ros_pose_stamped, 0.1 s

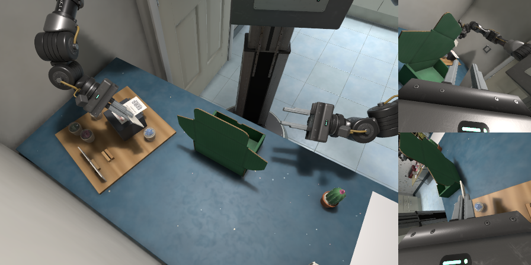R 466 -469 208, 18 75 -64, 69 -56 -46, 2. L 436 18 234, -7 -99 7, -85 10 52, 30. Base. Camera 875 -157 857, -49 -10 -86, -13 99 -4
right_pose: {position: {x: 0.4661, y: -0.4693, z: 0.2082}, orientation: {x: -0.851, y: -0.308, z: -0.235, w: 0.353}}
right_gripper: {position: 0.0022}
left_pose: {position: {x: 0.4363, y: 0.0175, z: 0.2345}, orientation: {x: 0.582, y: -0.355, z: 0.335, w: 0.650}}
left_gripper: {position: 0.0300}
base: {forward: 0.0000, left: 0.0000, turn_left: 0.000}

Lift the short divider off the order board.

right_pose: {position: {x: 0.4387, y: -0.4223, z: 0.2300}, orientation: {x: -0.833, y: -0.268, z: -0.220, w: 0.432}}
right_gripper: {position: 0.0044}
left_pose: {position: {x: 0.4088, y: 0.0040, z: 0.2329}, orientation: {x: 0.602, y: -0.278, z: 0.358, w: 0.658}}
